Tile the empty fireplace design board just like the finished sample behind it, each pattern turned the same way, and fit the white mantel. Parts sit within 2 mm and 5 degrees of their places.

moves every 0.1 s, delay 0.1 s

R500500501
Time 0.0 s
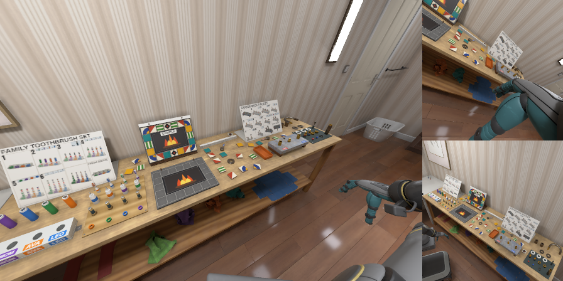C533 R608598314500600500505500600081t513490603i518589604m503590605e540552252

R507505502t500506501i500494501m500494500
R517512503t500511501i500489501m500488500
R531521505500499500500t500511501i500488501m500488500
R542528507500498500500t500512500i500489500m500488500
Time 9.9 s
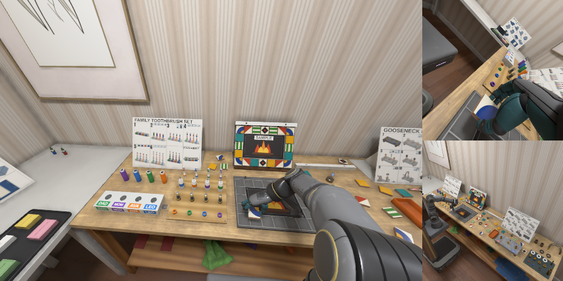C534 R537637326499600500401499510039t513513605i517564605m503565605e543552263

R491516501500499500500
hold
hold
hold
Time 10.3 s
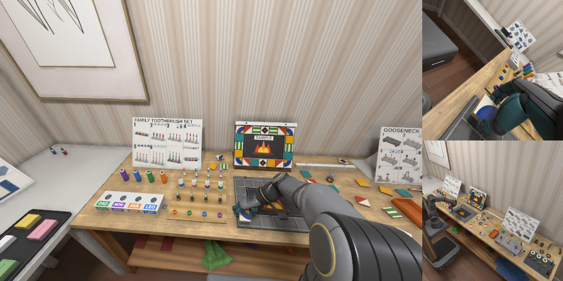C534 R533642327499600500400499508039t513513605i517564605m503565605e544552265

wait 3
R501499501
hold
hold
R501500500
hold
hold
R501503499
R501507498500499500500
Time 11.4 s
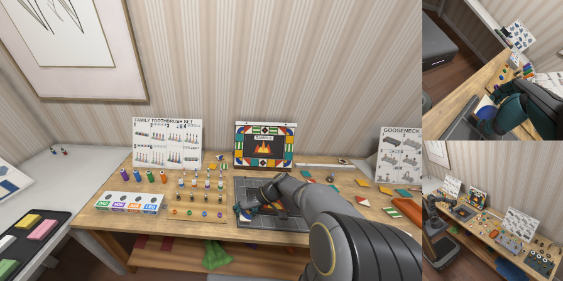C534 R533642327498600500400498508039t513513605i517564605m503565605e544552265

R501510498
R501510499
R500508500t500518496
R500506501
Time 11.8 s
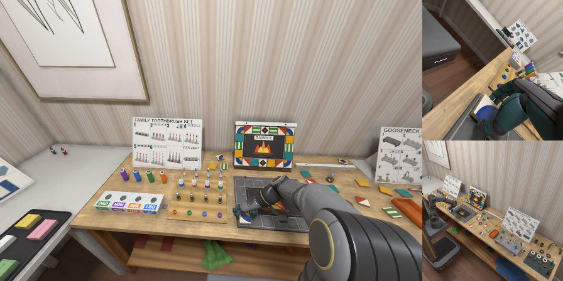C534 R534646326498600500400498507039t512513605i517564605m503565605e545552267

R500504501
R501503501t501514498i500490499m500496500
R501502500t501505500i500497500m500499500
Rt501499500i500501500m500501500
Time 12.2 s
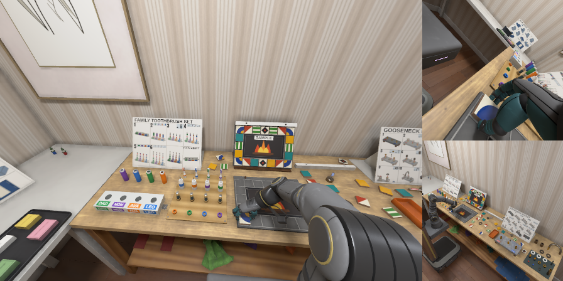C534 R533647326498600500400498507039t511513604i518565606m503566605e546552268

R500501500t500499500i500501500
Rt500498500i500502500m500502500
Rt500498500i500502500m500502500
Rt500494500i500506500m500505500
Ri500505500
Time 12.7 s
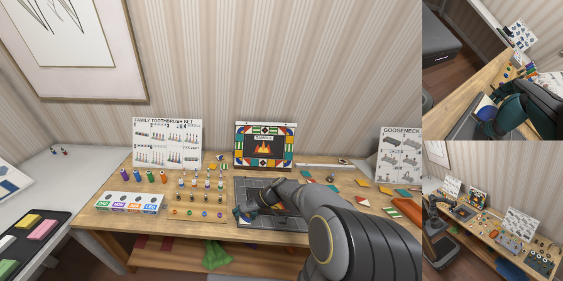C534 R533647326498600500400499507045t512510605i518568606m503568605e546552268

Rt501497500
hold
R502491501
R504477501500501500500
R515467505500506500500
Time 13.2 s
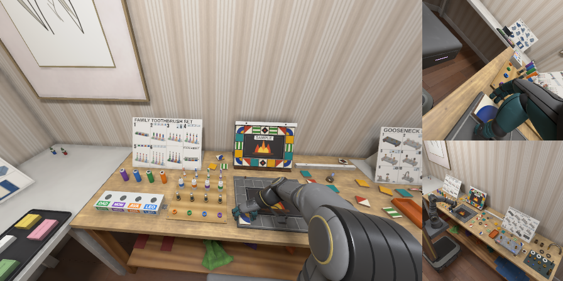C534 R534646326499600500400499507053t513506605i518572606m503572605e545552266

R530465509500512501500
R544471513500518501500
R550481515500521500500
R552489516500523500500
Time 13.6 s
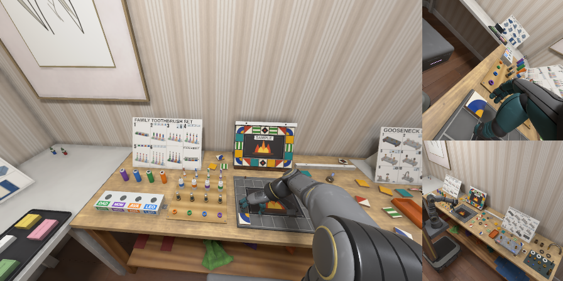C534 R542635329498600500402498519053t513506605i518572606m503572605e544552263

R552495516500524500500
R553498516500524500500
R552499516500524500500
R552500516500524500500
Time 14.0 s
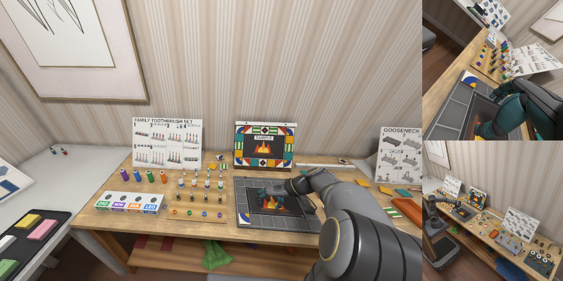C534 R562632335498600501413498549053t513506605i518572606m503572605e549553267

R552500516500524499500
R552500516500524499500
R552500516500524499500
R552500516500524500500
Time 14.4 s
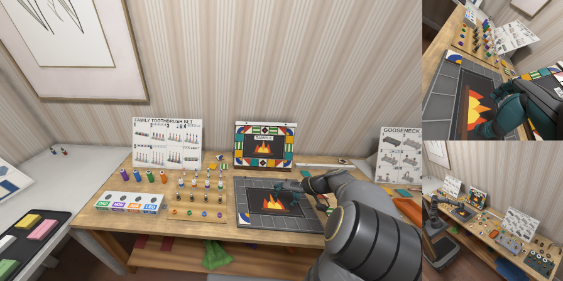C534 R581632341498600501431498572053t513506605i518572606m503572605e555555271

R552500516500524500500
R551500515500524500500
R551500516501524499500
R552500516501524499500
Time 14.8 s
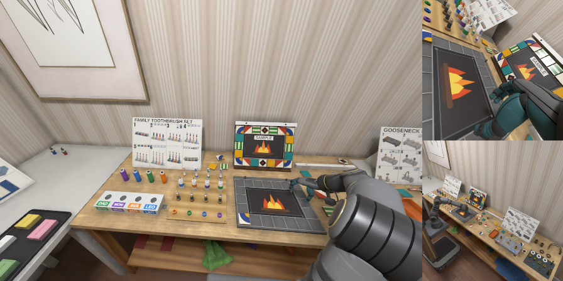C534 R599633346498600501455498589053t513506605i518572606m503572605e561558275

R552501516500524499500
R552502516500524500500
R551504516500524500500
R550509515500522499500
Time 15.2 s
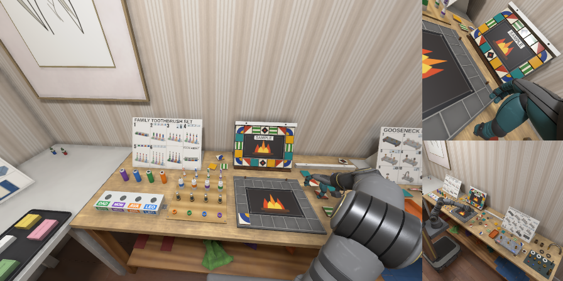C534 R617633352499600501483498599053t513506605i518572606m503572605e568563281

R549514515500519499500
R540520513501514499500
R526523509501508499500
R513519504501504499500
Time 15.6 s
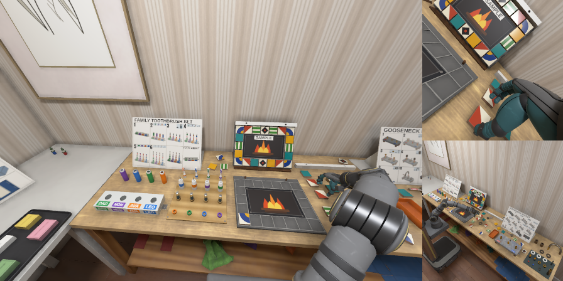C534 R633638356499600502504498600053t513506605i518572606m503572605e575570287

R504511502
hold
R499501501500500500500
hold
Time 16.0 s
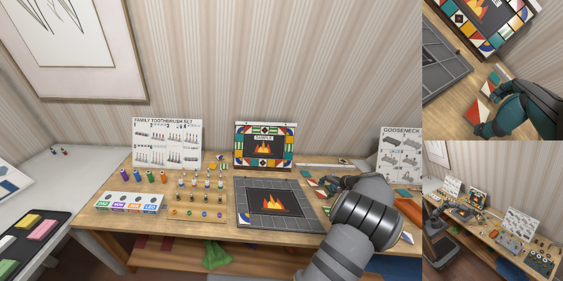C534 R635642357500600502507498600053t513506605i518572606m503572605e576572287

hold
R499503500
R498508501499499500500
R498513501
R499515501
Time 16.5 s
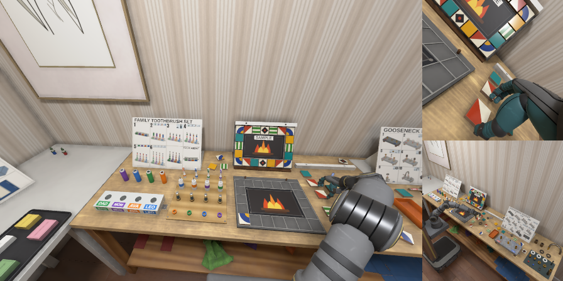C534 R635644357500600502506498600053t513506605i518572606m503572605e576572288

R500515501
R500512500m500499500
R500508500t500505500i500495500m500495500
R500504500i500490500
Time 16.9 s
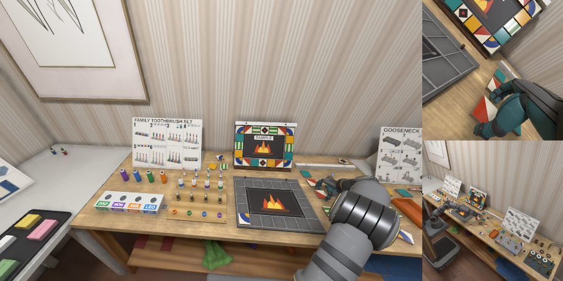C534 R635649358500600501506499600053t513506605i518572606m503572605e577574288

Rm500495500
Rt500504500i500495500m500495500
R500500500t500501500m500499500
Rt500508499i500495499m500499499
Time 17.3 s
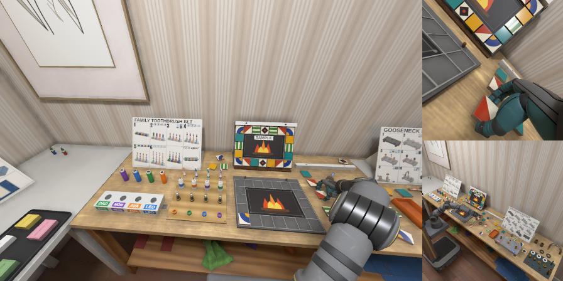C534 R635650357500600501506499600042t513510605i518564606m503565605e577574288

Rt501515498i500490498m500497499
Rt501518497i500488497m500495499
hold
Rt502519497i499486497m500494499
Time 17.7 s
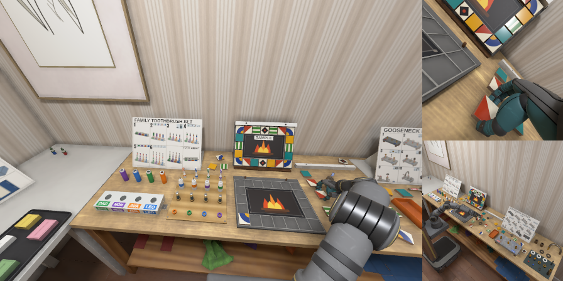C534 R635650357500600501506499600039t512512604i518563605m503565605e577574288

R499500500
hold
hold
hold
R500486500
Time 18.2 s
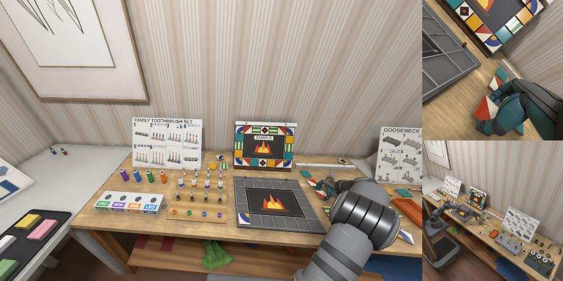C534 R634650357500600501506499600039t512512605i518563605m503564605e577574288

R498472499500501500500
R491456497500506500500
R482451495500512500500
R472457492500517500500
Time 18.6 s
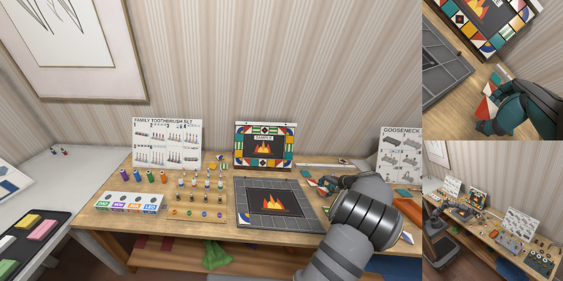C534 R632637356500600501512499599039t513512605i518563605m503564605e571568286

R464467490500520500500
R459479488500522500500
R456487488500523500500
R454493488500523500500
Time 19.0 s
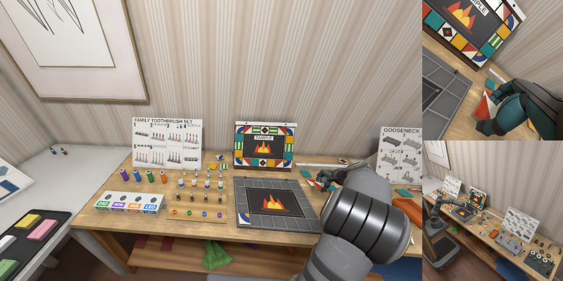C534 R618628353501600501537498593039t513512605i518563605m503564605e556557277

R453497488500523500500
R453499490500523501500
R452500494500523501500
R452500498500523501500
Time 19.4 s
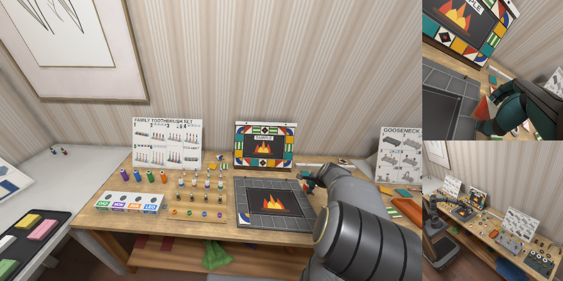C534 R602628349501600501561499579039t513512605i518563605m503564605e546552266

R453499502500523500500
R454499507500524500500
R455499511500524499500
R456499516500524499500
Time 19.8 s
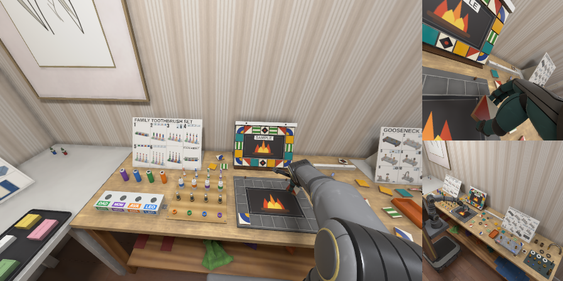C534 R585628350501600501581499559039t513512605i518563605m503564605e543552263

R457499520500524499500
R459500524500524500500
R460501526500523500500
R461502528500523501500
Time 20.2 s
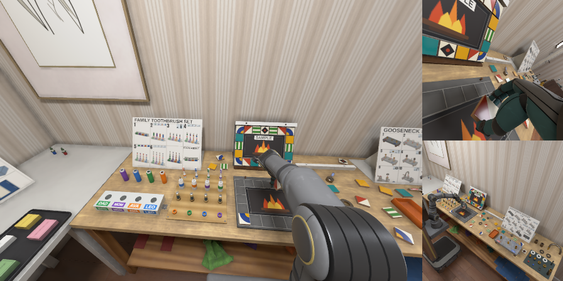C534 R570627358502600500594498533039t513512605i518563605m503564605e539554273

R462504530500523501500
R463507530500523500500
R464513529500522500500
R468522525500520500500
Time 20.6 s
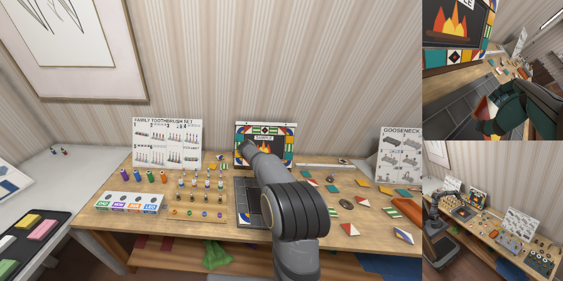C534 R557630368502600500600498506039t513512605i518563605m503564605e533561289

R473530521500516500500
R482531514500511500500
R491528508
R498517503
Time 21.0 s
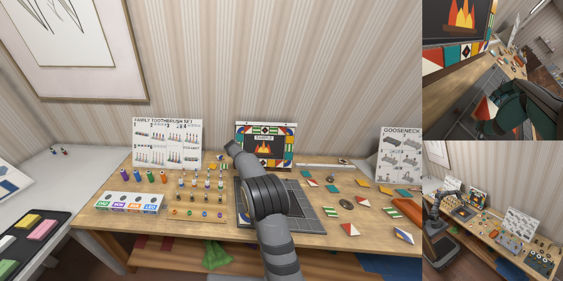C534 R550639373502600499600498491039t513512605i518563605m503564605e529569298

R500508501
hold
hold
hold
hold
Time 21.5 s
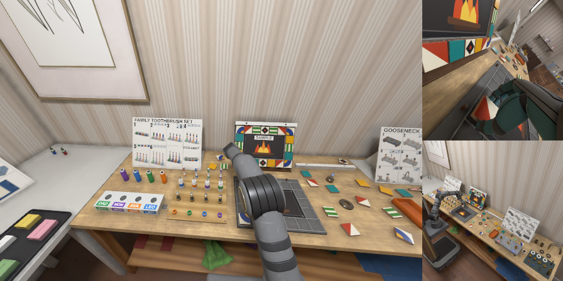C534 R549642374502600499599498490039t513512605i518563605m503564605e528571300

hold
hold
R502499500
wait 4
R500503499
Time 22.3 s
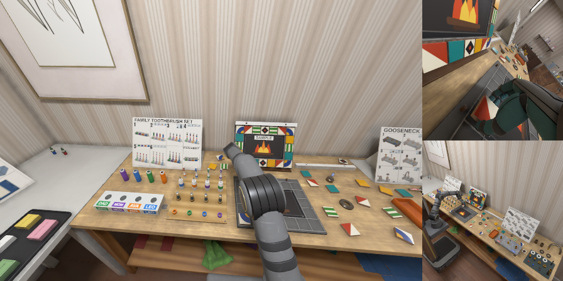C534 R549642374502600499599498490039t513512605i518563605m503564605e528571300

R501507498501500501500
R501510498
R501510499
R500508500
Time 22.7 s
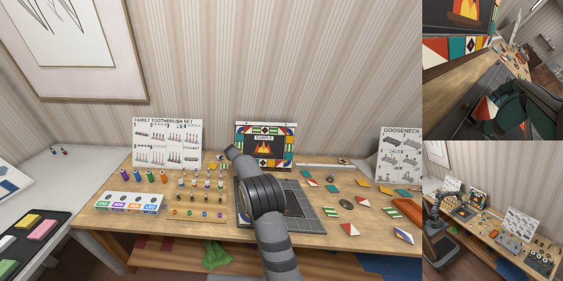C534 R550645374501600500600499490039t513512605i518563605m503564605e528571300

R500506500
hold
R501502500t501515498i500491499m500496500
R501502500t500505500i500497500m500499500
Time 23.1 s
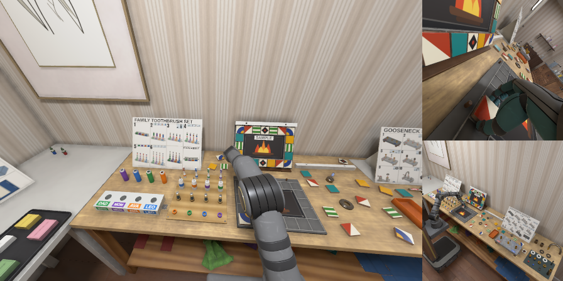C534 R549647374501600500600499490039t513512605i518563605m503564605e528571300

Rt500499500i500501500m500501500
Rt500498500
Rt500498500i500502500m500502500
Rt500498500i500502500m500502500
Rt500495500i500507500m500506500
Rt500496500
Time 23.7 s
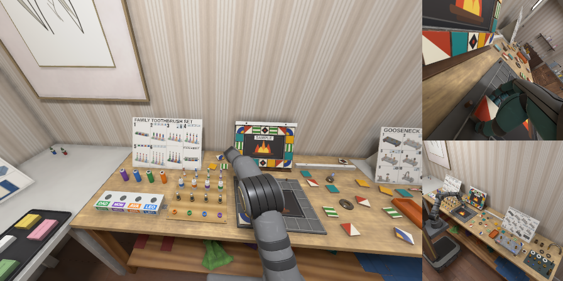C534 R549647374501600500600499490045t513509605i518566606m503567605e528572301

Rt500498500
R501495500
R502484500
R509472500
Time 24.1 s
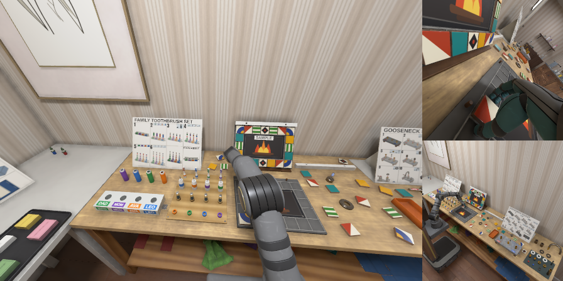C534 R550646374501600500600499490053t512506605i518572605m503571605e528571300

R524465500499499500500
R540467501
R553475501500498500500
R561484501500498500500
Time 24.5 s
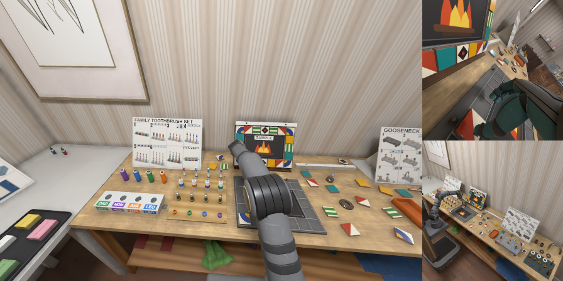C534 R559635374501600500600499491053t512506605i518572605m503572605e533568298

R564492500500497500500
R565496500
R564498500500498499500
R564499501500498499500
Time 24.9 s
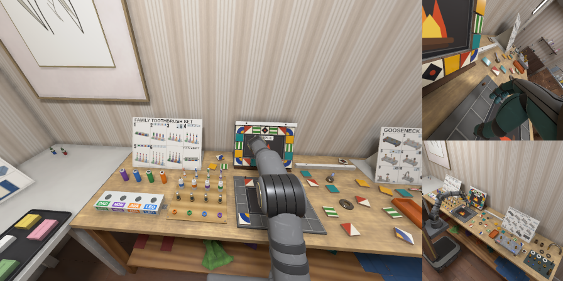C534 R581632374501600500600499494053t512506605i518572605m503572605e540568298

R564500501500497499500
R565500501
R565500500500497500500
R564501501
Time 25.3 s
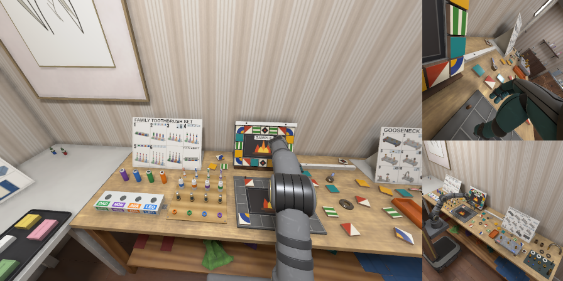C534 R600632374501600499600498497053t512506605i518572605m503572605e546570301

R564504501501497500500
R561509500
R555514500501498499500
R543519500
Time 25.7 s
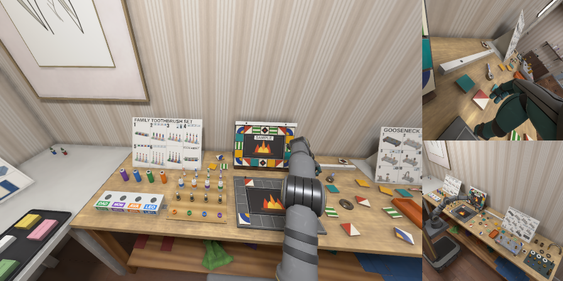C534 R625634375501600499600499500053t512506605i518572605m503572605e560580305

R528521500500499499500
R514519500
R505512500
hold
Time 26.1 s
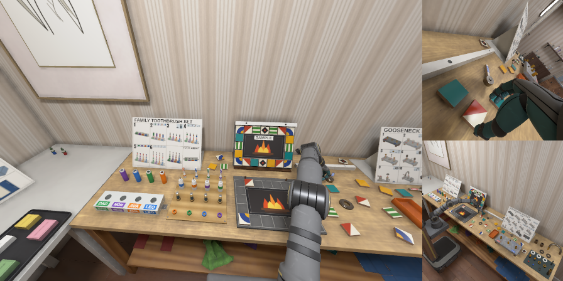C534 R634641374502600499600498501053t512506605i518572605m503572605e564585307

hold
hold
hold
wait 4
R499505501
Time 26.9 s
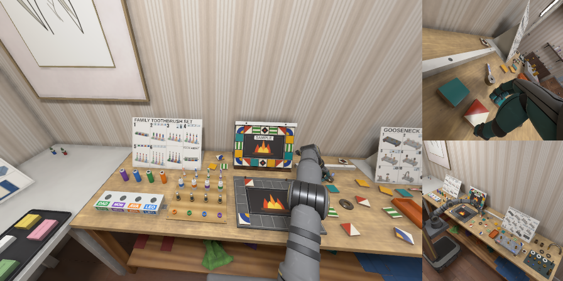C534 R635642375502600499600498501053t512506605i518572605m503572605e564585307

R499511502501500501500
R499516502
R500516501
R500514500500500500500
